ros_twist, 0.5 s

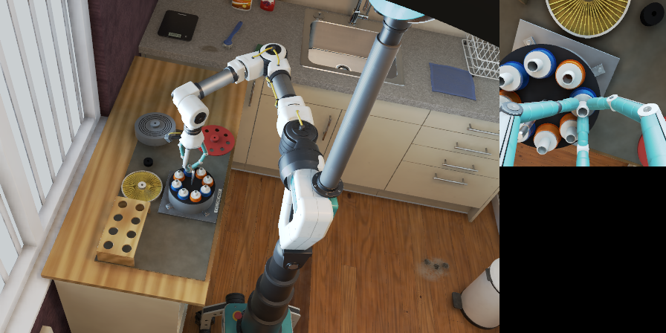R 340 -364 122, 0 0 -100, -33 -95 0, 12, tips 0 -12 199, 10 6 199, -11 7 199. Base. Camera 387 827 1610, -14 -62 -77, -99 5 14

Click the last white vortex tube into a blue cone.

twist: {linear: {x: 0.000, y: 0.000, z: 0.000}, angular: {x: 0.00, y: 0.00, z: 0.00}}
gripper: {position: 0.019}
thumb: {thumb_x: 0.000, thumb_y: -0.016, thumb_z: 0.003}
index: {index_x: 0.016, index_y: 0.007, index_z: 0.005}
middle: {middle_x: -0.014, middle_y: 0.010, middle_z: 0.005}
cmd_vel: {linear: {x: 0.000, y: 0.000}, angular: {z: 0.000}}
